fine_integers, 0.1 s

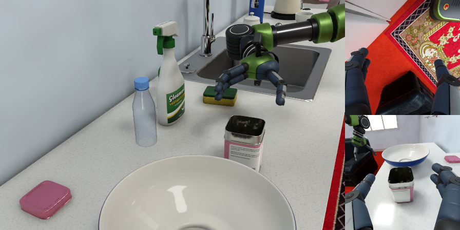R 548 -115 153, 62 76 -20, 77 -63 0, 113, tips 0 -65 145, 12 65 146, -12 65 146. L 568 399 37, 0 0 -100, -100 0 0, 126, tips 0 75 145, 12 -74 147, -12 -74 147. Camera 879 461 470, -24 -84 -49, -96 29 -4
54826,-11453,15320,-18842,-8945,-15404,11310,0,-6541,14541,1151,6493,14642,-1152,6466,14621,56775,39892,3730,22199,-22204,-15,12610,0,7519,14542,1151,-7410,14652,-1152,-7410,14652

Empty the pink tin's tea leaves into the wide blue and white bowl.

54756,-11442,15221,-18846,-8945,-15398,11295,0,-6568,14534,1151,6489,14612,-1151,6378,14616,56770,39882,3724,22206,-22209,-8,12610,0,7519,14542,1151,-7410,14652,-1152,-7410,14652
